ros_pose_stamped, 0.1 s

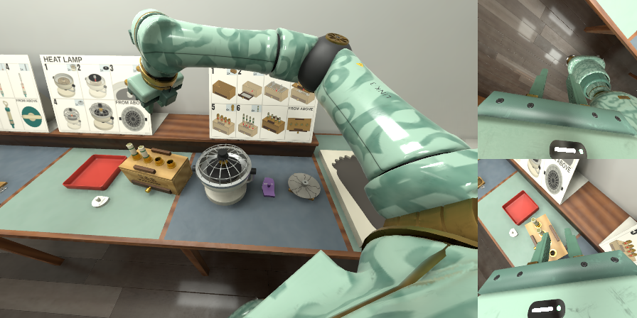R 647 -64 298, 64 20 -74, 39 -91 10, 29. L 385 365 259, 0 2 -100, -20 -98 -1, 38. Base. Head -32 45. Camera 166 -43 504, 61 -37 -70, -52 -85 0
right_pose: {position: {x: 0.6473, y: -0.0642, z: 0.2982}, orientation: {x: -0.911, y: -0.204, z: -0.356, w: 0.027}}
right_gripper: {position: 0.0292}
left_pose: {position: {x: 0.3847, y: 0.3650, z: 0.2595}, orientation: {x: -0.995, y: 0.102, z: 0.001, w: 0.007}}
left_gripper: {position: 0.0377}
base: {forward: 0.0000, left: 0.0000, turn_left: 0.000}
head: {pan: -0.551, tilt: 0.780}

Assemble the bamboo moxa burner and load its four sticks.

right_pose: {position: {x: 0.6402, y: -0.0886, z: 0.3274}, orientation: {x: -0.908, y: -0.275, z: -0.313, w: 0.044}}
left_pose: {position: {x: 0.3847, y: 0.3651, z: 0.2595}, orientation: {x: -0.995, y: 0.102, z: 0.001, w: 0.008}}
base: {forward: 0.0001, left: 0.0002, turn_left: 0.000}
head: {pan: -0.549, tilt: 0.780}
